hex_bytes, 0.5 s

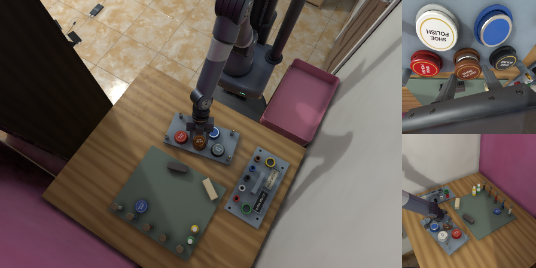R 2 1047 354, -3 90 -44, 100 1 -6, 54. Base. Camera 1116, 1 94 34, 100 -1 0

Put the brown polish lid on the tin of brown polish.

81480583B80080080097E800800800
